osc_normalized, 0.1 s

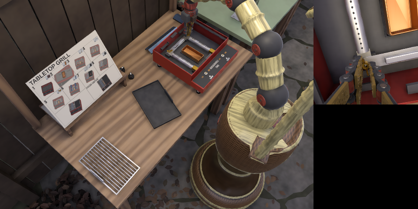R 592 -417 907, 1 -1 -100, 40 92 0, 12. Base. Camera 184 794 2218, 23 -44 -87, -89 -45 0

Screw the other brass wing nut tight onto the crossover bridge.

[0.000, 0.000, 0.000, 0.000, 0.000, 0.000, 0.51, 0.000, 0.000, 0.000]
